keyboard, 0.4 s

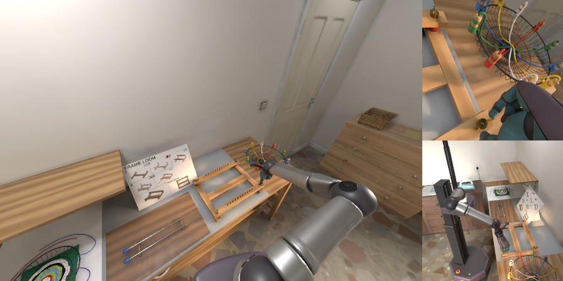R 338 790 589, -7 98 -17, 42 18 89, 13, tips 15 27 124, 15 66 125, 6 44 74, -10 40 66, -22 39 59. Base. Camera 889, 0 60 80, 100 0 0

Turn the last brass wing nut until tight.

> f13 e29
